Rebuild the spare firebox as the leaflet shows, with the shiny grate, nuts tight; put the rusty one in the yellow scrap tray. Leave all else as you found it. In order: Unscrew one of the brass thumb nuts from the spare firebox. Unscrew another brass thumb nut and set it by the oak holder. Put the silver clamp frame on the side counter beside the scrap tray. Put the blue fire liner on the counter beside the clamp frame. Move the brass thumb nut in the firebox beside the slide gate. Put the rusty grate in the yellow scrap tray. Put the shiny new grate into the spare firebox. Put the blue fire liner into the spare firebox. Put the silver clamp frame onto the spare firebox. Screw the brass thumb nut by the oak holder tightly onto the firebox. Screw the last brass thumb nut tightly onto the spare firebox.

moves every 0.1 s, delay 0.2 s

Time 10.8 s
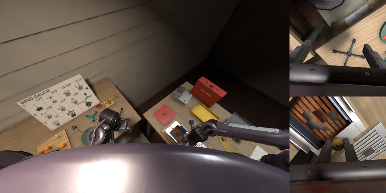C558 R571694281500600501596500527025e622571259 L462654288500600500400500502110e431614204

R499499498500441500500
R499499498500441500500e498495510
R499499498500445500512
R499499499500466500500
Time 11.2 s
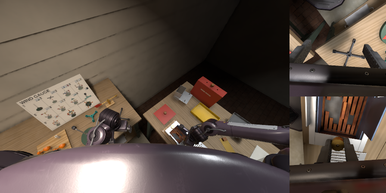C558 R571694281500600500539500592025e621570262 L462654288500600500400500502110e431614204

R499499499500488500500
hold
hold
hold
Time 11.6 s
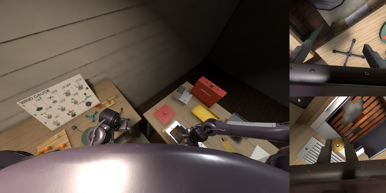C558 R571694281500600500498500600026e621569263 L462654288500600500400500502110e431614204

R500499499500504500500
R500499499500525500500
R499499499500547500500
R499500499500557500500
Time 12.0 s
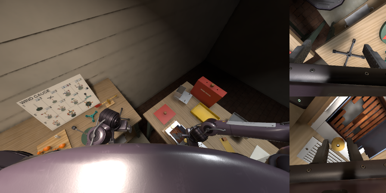C558 R571694281500600500505500600037e622569262 L462654288500600500400500502110e432614204

R499500499500559500500
R500499500500559500500
R500499500500559499500
R499499499500559499500e500503497
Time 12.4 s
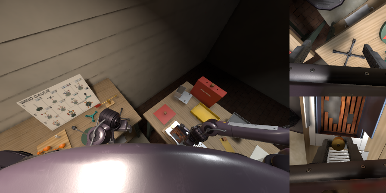C558 R571694281499600500579501561037e622571259 L462654288500600500400500502110e431614204

R499500499500559500500
R499499500500559500500
R499499499500559500500
R499499499500559500500
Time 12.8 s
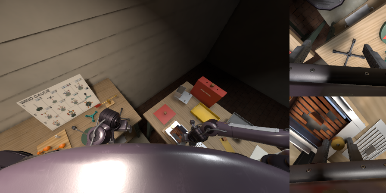C558 R572694281499600500597501476037e623572257 L462654288500600500400500502110e432614204

R499500499500559500500
R499500499500559499500e500502499
R499499499500559499500
R499499500500559500500
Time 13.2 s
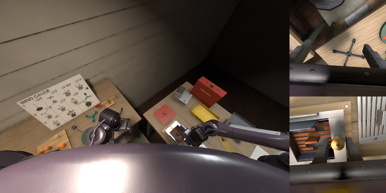C558 R571694281500600501542501409037e623574255 L462654288500600500400500502110e432614204

R500499499500559500500
R500499499500559500500
R499499499500559500500
R499500499500559500500
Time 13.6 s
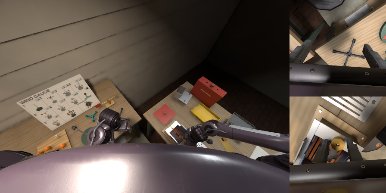C558 R572694281500600500455501411037e623575252 L462654288500600500400500502110e432614204

R499500499500559500500e498503500
R499499499500559500500
R499499500500559500500
R499499499499559500500
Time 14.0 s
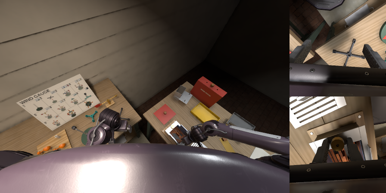C558 R571694281500600500402500480037e623576251 L462654288500600500400500502110e432614204

R499499499500555500479
R499500499500534500500
R499500499500512500500
hold
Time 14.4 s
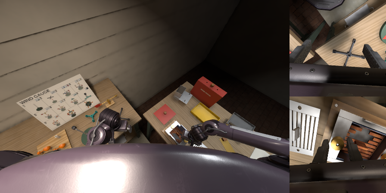C558 R572694281500600499419500558037e622578248 L462654288500600500400500502110e432614204

hold
hold
R499499499500496500500
R499499499500475500500
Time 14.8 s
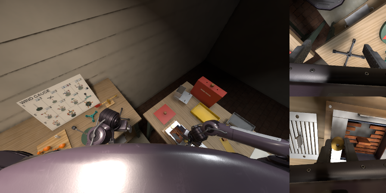C558 R572694281500600499421500562025e622578248 L462654288500600500400500502110e432614204

R499499499500452500500
R499499499500443500500
R499499499500441500500e500496508
R499499499500441500500
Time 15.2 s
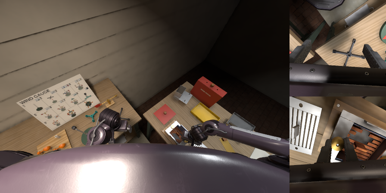C558 R572694281500600499402500518025e622577250 L462654288500600500400500502110e432614204

R499499499500441500500
R499499499500441500500
R499499499500441500500
R499499499500441501500
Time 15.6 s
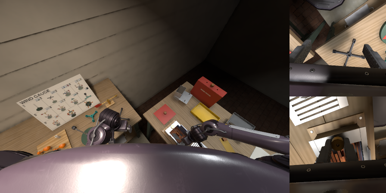C558 R572694281501600500425501434025e622576252 L462654288500600500400500502110e431614204

R499499499500441501500
R499499499500441500500e500495508
R499499499500441500500
R499499499500440500500
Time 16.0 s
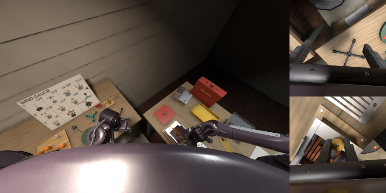C558 R572694281501600501504500400025e623574254 L462654288500600500400500502110e432614204

R499499499500441500500
R499499499500441501500
R499499499500441501500
R499499499500441500500
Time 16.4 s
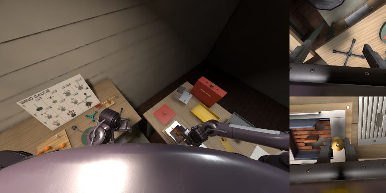C558 R572694281500600501581500441025e623573256 L462654288500600500400500502110e432614204

R499499499500441500500e499496508
R498499499500441500500
R498499499500441500500
R498499499500441500500
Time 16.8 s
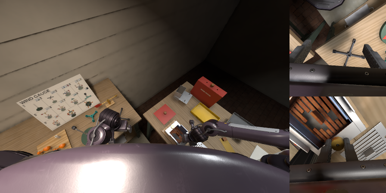C558 R571694281500600500596500527025e622571259 L462654288500600500400500502110e431614204

R499499499500441500500
R499499499500441500500e498495510
R499499499500445500512
R499499499500465500500
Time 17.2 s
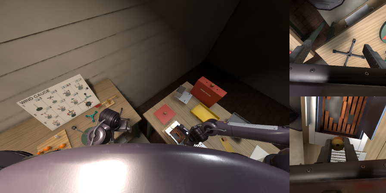C558 R571694281500600500539500592025e621570262 L462654288500600500400500502110e431614204

hold
hold
R499499499500500500500
hold
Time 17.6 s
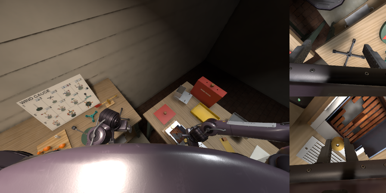C558 R571694281500600500498500600037e621569263 L462654288500600500400500502110e431614204

hold
hold
R499499499500525500500
R499499499500550500500
R499500499500559500500
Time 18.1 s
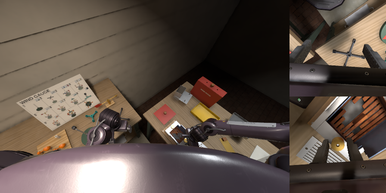C558 R571694281499600500513500599037e622569262 L462654288500600500400500502110e432614204

R499500499500559500500
R500499499500559500500
R500499499500559500500
R499499499500559500500e500502498
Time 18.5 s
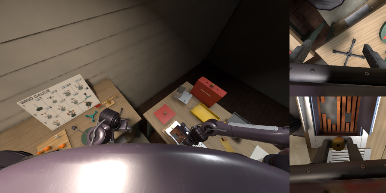C558 R571694281499600500585501552037e622571259 L462654288500600500400500502110e431614204

R499499500500559499500
R499499500500559499500
R499500499500559500500
R499499499500559500500
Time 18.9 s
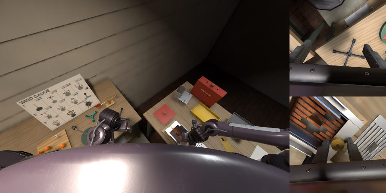C558 R571694281500600500594500465037e623572257 L462654288500600500400500502110e432614204

R499499499500559500500
R499499499500559500500
R500500499500559500500
R499500499500559499500
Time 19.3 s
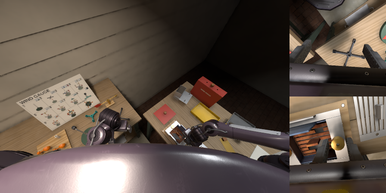C558 R571694281500600501531501405037e623574254 L462654288500600500400500502110e432614204

R499499499500559499500e499502499
R499499500500559500500
R499499499500559500500
R499500498500559500500
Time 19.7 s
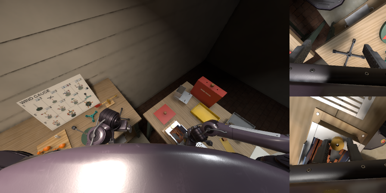C558 R571694281501600500445501416037e623575253 L462654288500600500400500502110e432614204

R499499499500559500500
R499499499500559500500
R499499499500559500500e500502498
R499500499500559500500
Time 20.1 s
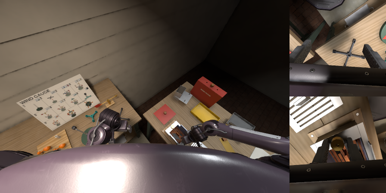C558 R571694281500600500400500491037e622577250 L462654288500600500400500502110e431614204

R499499500500555500479
R499499499500534500500
R499499499500512500500
hold
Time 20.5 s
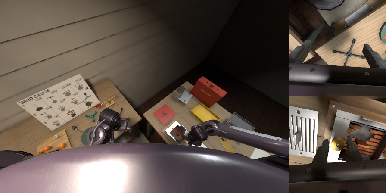C558 R571694281500600499420500560033e622577249 L462654288500600500400500502110e432614204

hold
hold
R499500500500496500500
R499500500500475500500
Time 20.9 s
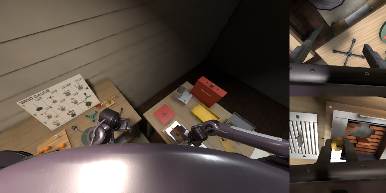C558 R571694281500600499421500561025e622577249 L462654288500600500400500502110e432614204

R499500500500453500500
R499500500500443500500
R499500500500441500500
R499500500500441500500e501495507
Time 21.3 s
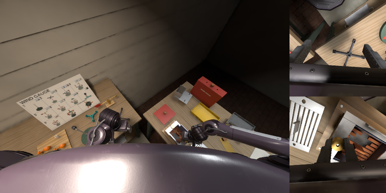C557 R572694281500600499400501507025e622577250 L462654288500600500400500502110e432614204

R499500500500441500500
R499500500500441500500
R498500500500441501500
R498499500500440501500
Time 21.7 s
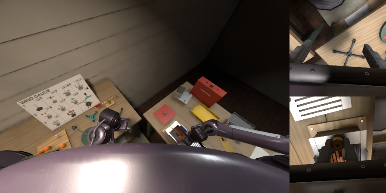C558 R572694281501600500432501426025e623576252 L462654288500600500400500502110e432614204

R498499499500441501500
R498500499500441501500e500496507
R498500499500441500500
R498500499500441500500
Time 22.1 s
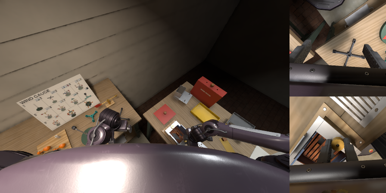C558 R572694281501600501516500401025e623574254 L462654288500600500400500502110e431614204

R498500499500441501500
R498499499500441501500
R498499499500441500500
R498500498500441500500e499496508
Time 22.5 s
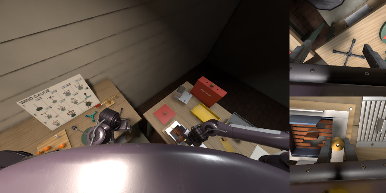C558 R572694281500600501587500451025e623572256 L462654288500600500400500502110e432614204

R498500498500441500500
R498500498499440500500
R499500498499441500500
R499500498500441501500
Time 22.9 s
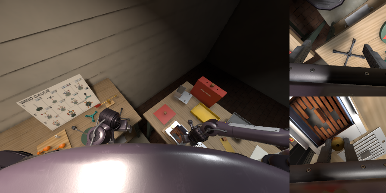C558 R571694281500600500593500537025e622571259 L462654288500600500400500502110e431614204

R499499498500441500500
R499499498500440500500e497496510
R499499499499445500512
R499499499499466500500
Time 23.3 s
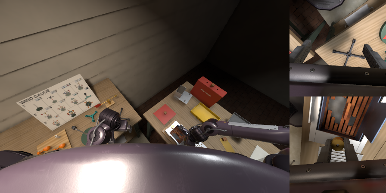C558 R571694281500600500528500596025e622570261 L462654288500600500400500502110e431614204

R499500499500488500500
hold
hold
hold
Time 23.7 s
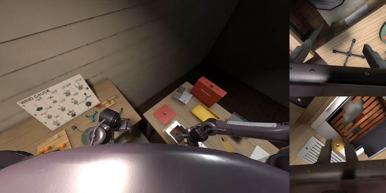C558 R571694281500600500498500600034e621569263 L462654288500600500400500502110e432614204

R500499499500504500500
R500499499500525500500
R499499499500547500500
R499499499500557500500
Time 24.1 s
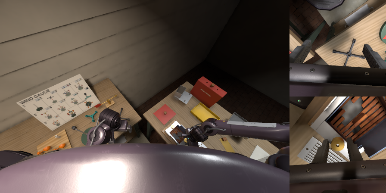C558 R571694281500600499514501599037e622569262 L462654288500600500400500502110e432614204

R499499499500559500500
R499499500500559500500
R499499500500559499500
R500500499500559499500e500503497
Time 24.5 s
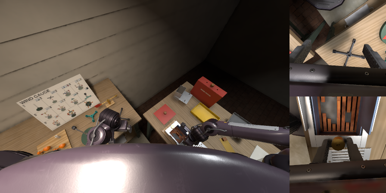C558 R571694281499600500585501552037e622571259 L462654288500600500400500502110e431614204

R499500499500559500500
R499499499500559500500
R499499499500559500500
R499499499500559499500
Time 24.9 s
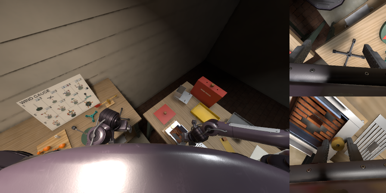C558 R571694281499600500594501466037e623572256 L462654288500600500400500502110e432614204

R500499499500560499500
R499500499500559500500e500502498
R499500499500559500500
R499499500500559500500
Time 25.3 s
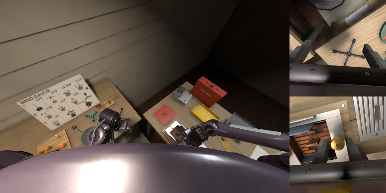C558 R572694281500600500532500405037e623573254 L462654288500600500400500502110e432614204

R499499499500559500500
R499499499500559499500
R499499499500559499500
R500500499500559500500
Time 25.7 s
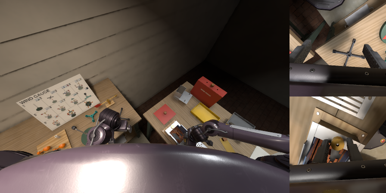C558 R571694281500600500445500416037e623575252 L462654288500600500400500502110e432614204

R499500499500559500500e500501498
R499499499500559500500
R499499500500559500500
R499500499500559500500
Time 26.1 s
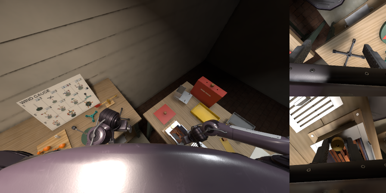C558 R571694281500600500400500490037e623576251 L462654288500600500400500502110e432614204

R499499499500555500479
R499499499500534500500
R499499499500512500500
hold
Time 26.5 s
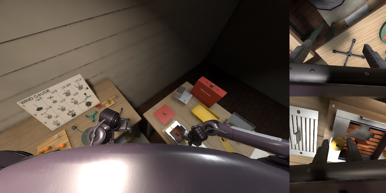C558 R571694281500600499420500560032e622578248 L462654288500600500400500502110e432614204

hold
hold
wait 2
R499499499500475500500
R499499499500450500500e500497507
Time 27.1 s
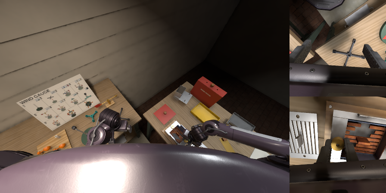C558 R571694281500600499421500561026e622578248 L462654288500600500400500502110e432614204

R499499499500442500500
R499499499500441500500
R499499499500441500500
R499499499500441500500
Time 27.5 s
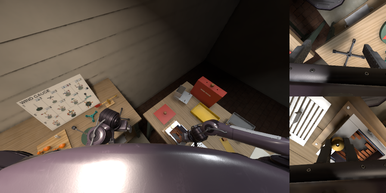C558 R571694281501600500401500485026e622576251 L462654288500600500400500502110e431614204

R499499499500441500500
R499499499500441500500e500496507
R499499499500441500500
R499499499500440500500
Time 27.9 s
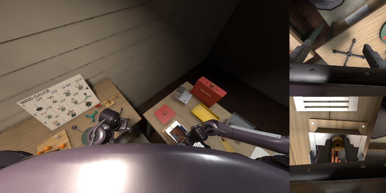C558 R572694281501600500450501413026e623575253 L462654288500600500400500502110e431614204

R499499499500441500500
R499499499500441500500
R499499499500441501500
R499499499500441501500e500495507
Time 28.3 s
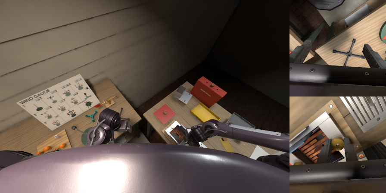C558 R572694281501600501537500407025e623574254 L462654288500600500400500502110e432614204

R499499499500441500500
R499499499500440500500
R498499499500441501500
R498499499500441500500
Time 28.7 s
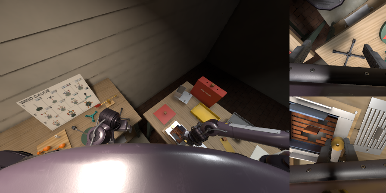C558 R572693281500600500596500472025e623572257 L462654288500600500400500502110e432614204

R499499499500441500500
R499499499500441501500e498495509
R499499499500441500500
R499499499500440500500
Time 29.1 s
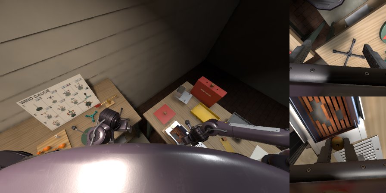C558 R571694281500600500582500557025e622571259 L462654288500600500400500502110e431614204

R499499499500441500500
R499499499500445500512
R499499499499466500500
R499499499499488500500
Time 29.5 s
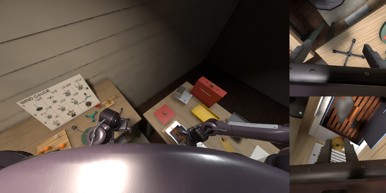C558 R571694281500600500509500600025e622569262 L462654288500600500400500502110e431614204

hold
R499499499500500500500
hold
R499500499500504500500
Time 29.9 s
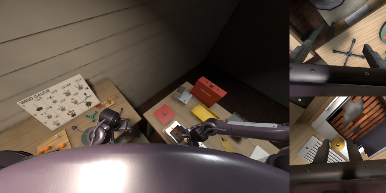C558 R571694281500600500498500600037e622569262 L462654288500600500400500502110e432614204

R499500499500525500500
R499499499500547500500
R500499498500557500500
R499499499500559500500e501502496
